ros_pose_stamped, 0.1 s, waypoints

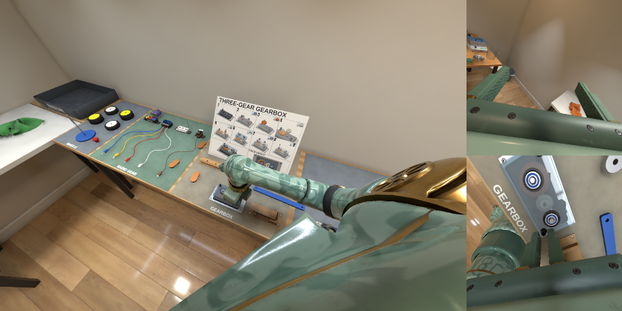R 331 -198 61, -1 1 -100, 37 -93 -1, 13. L 222 634 610, 32 95 -7, 91 -28 29, 110. Base. Head -31 48. Camera 106 -41 639, 57 -34 -75, -52 -85 0
right_pose: {position: {x: 0.3310, y: -0.1982, z: 0.0613}, orientation: {x: -0.982, y: -0.190, z: 0.004, w: 0.004}}
right_gripper: {position: 0.0128}
left_pose: {position: {x: 0.2219, y: 0.6345, z: 0.6096}, orientation: {x: -0.525, y: -0.510, z: -0.605, w: 0.313}}
left_gripper: {position: 0.1100}
base: {forward: 0.0000, left: 0.0000, turn_left: 0.000}
head: {pan: -0.546, tilt: 0.846}

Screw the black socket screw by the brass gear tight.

right_pose: {position: {x: 0.3293, y: -0.1966, z: 0.0629}, orientation: {x: -0.999, y: -0.047, z: 0.002, w: 0.006}}
right_gripper: {position: 0.0000}
left_pose: {position: {x: 0.2210, y: 0.6340, z: 0.6092}, orientation: {x: -0.524, y: -0.509, z: -0.606, w: 0.313}}
base: {forward: 0.0003, left: 0.0003, turn_left: 0.000}
head: {pan: -0.544, tilt: 0.846}
